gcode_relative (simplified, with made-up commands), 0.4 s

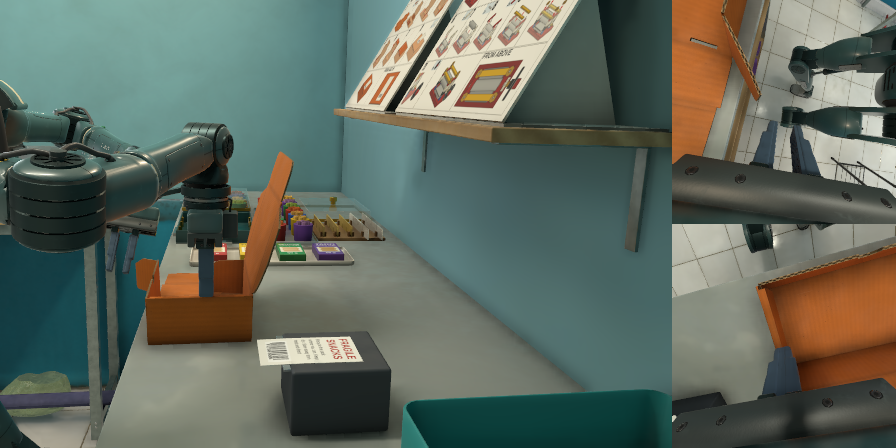R 455 -118 84, 0 0 -100, 3 100 0, 0. L 290 193 36, -16 -43 -89, -99 1 17, 19. Base. Camera 460 -1040 361, 19 96 -19, 98 -19 4

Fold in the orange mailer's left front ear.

T2 G91 G1 X7.3 Y-42.8 Z-3.4
